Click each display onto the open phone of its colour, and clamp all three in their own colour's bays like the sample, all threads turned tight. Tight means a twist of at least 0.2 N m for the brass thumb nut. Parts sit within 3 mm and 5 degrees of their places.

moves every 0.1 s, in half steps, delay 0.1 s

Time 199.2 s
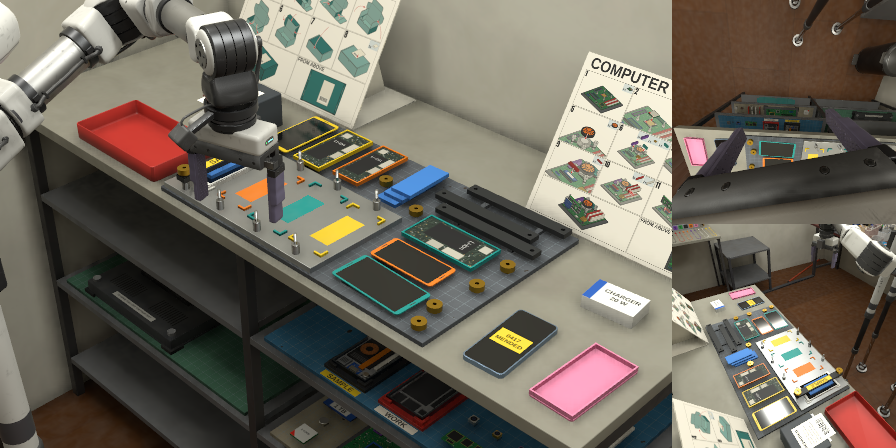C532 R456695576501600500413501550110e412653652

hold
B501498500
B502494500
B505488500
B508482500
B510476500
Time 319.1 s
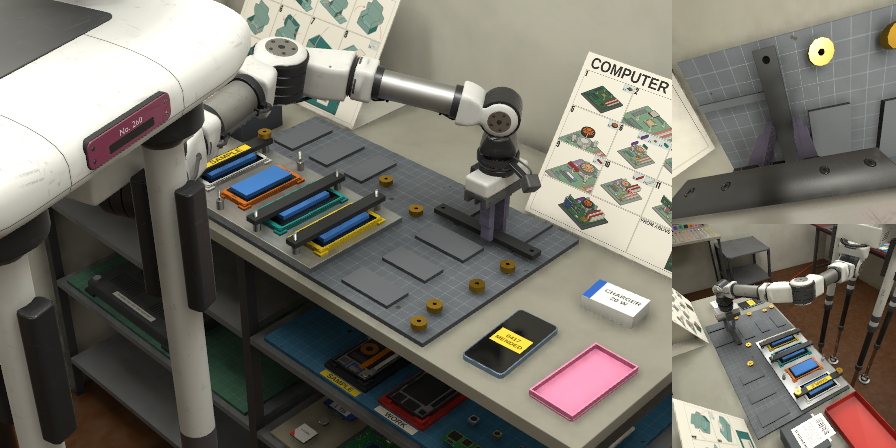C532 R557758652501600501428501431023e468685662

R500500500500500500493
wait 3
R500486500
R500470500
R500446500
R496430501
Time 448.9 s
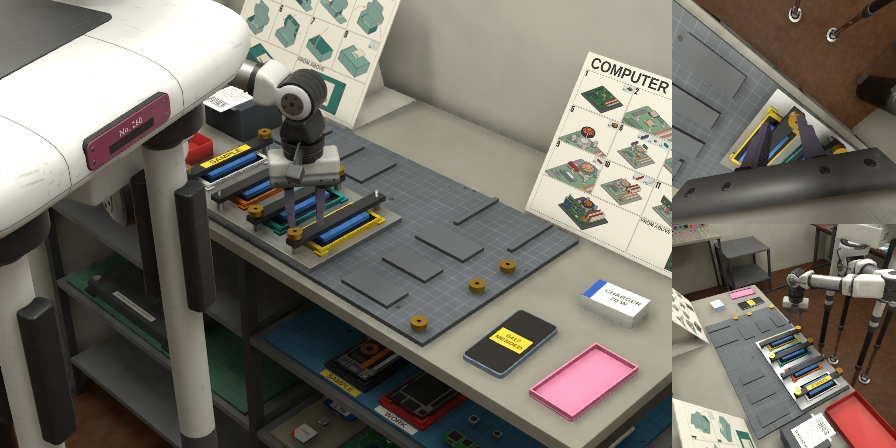C532 R479743639500600501401500488035e395668667

R590500467500460500500
R592500468500460500500
R592500468500460500500
R592500468500460500500
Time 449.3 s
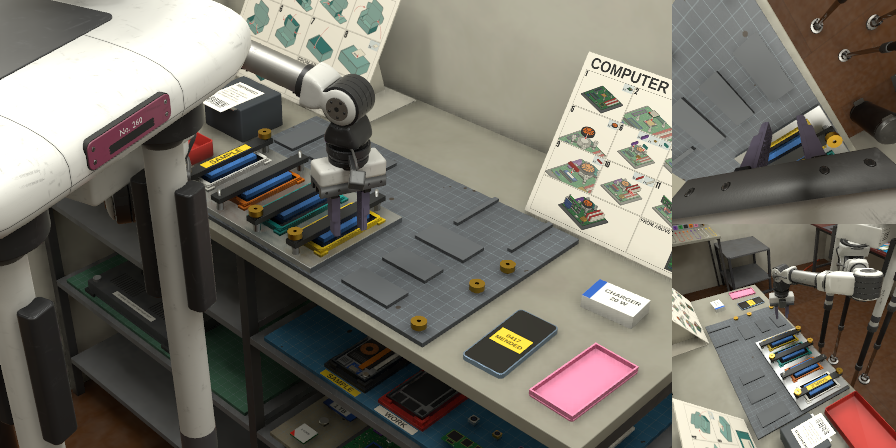C532 R497742633500600501408500461035e418667671

R592500468500460498500
R592500468500462498500
R592500468500462498500
R592500466500460500500
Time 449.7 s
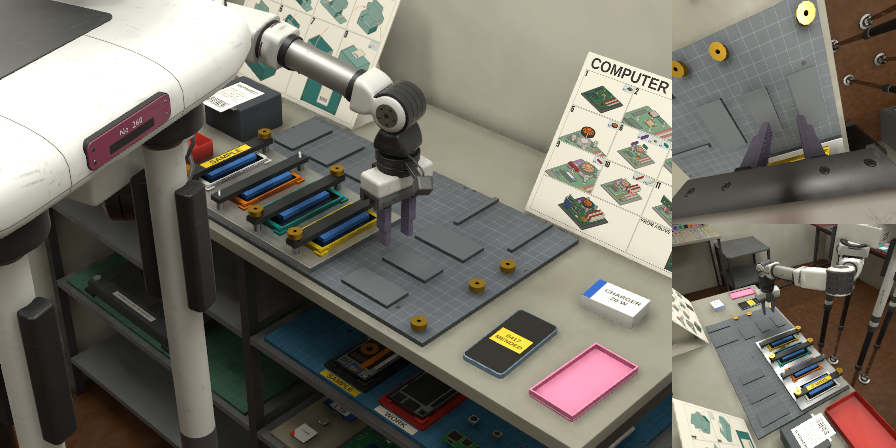C532 R518742626500600501424500435035e444667669

R592500466500460500500
R592502468500462498500
R585506470500462498500
R569520477500464498500
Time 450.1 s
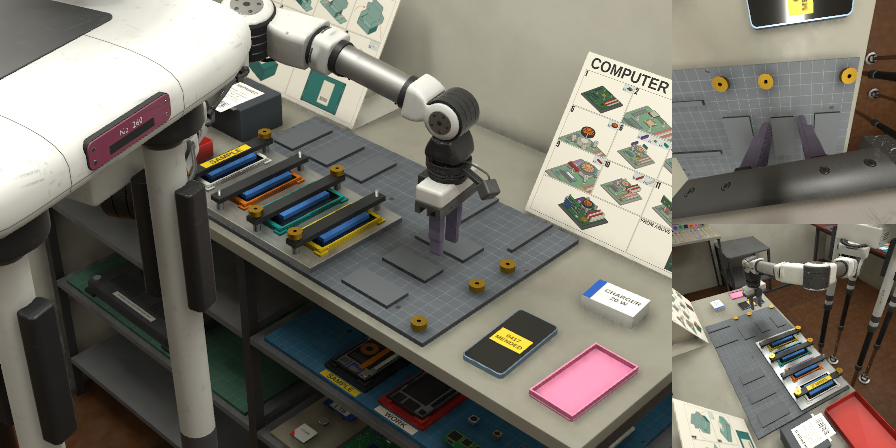C532 R535742620500600501442500419035e459667664

R549536483500470500500
R527544490500478498500
R511542496500486498500
R502532500500492498500
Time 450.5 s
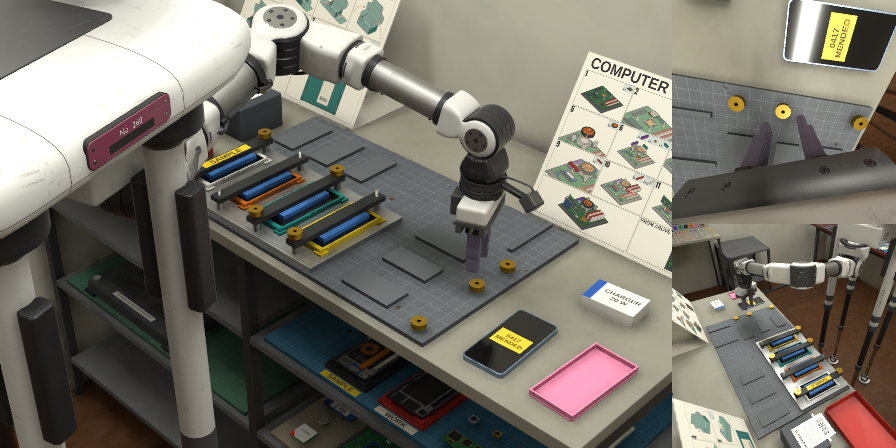C532 R546748616500600500461500408035e469671659

R500522500500494500500
R500510500
hold
hold
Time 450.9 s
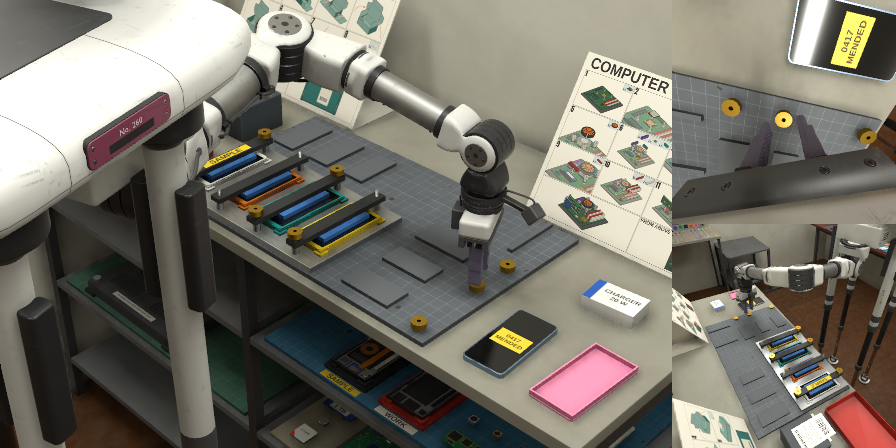C532 R546753616500600501465501406035e470673659

R500510502
R500520502499502498500
R498524500
R500520500
